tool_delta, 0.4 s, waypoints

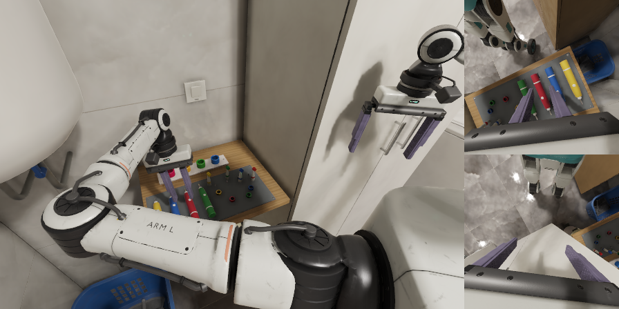R 396 361 452, 0 100 0, -98 0 21, 128. L -161 541 445, 16 98 -15, -98 14 -14, 41. Base. Camera 631, 0 64 77, 100 0 0

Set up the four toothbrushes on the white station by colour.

R500500500 L518591527497543464500 B500500500
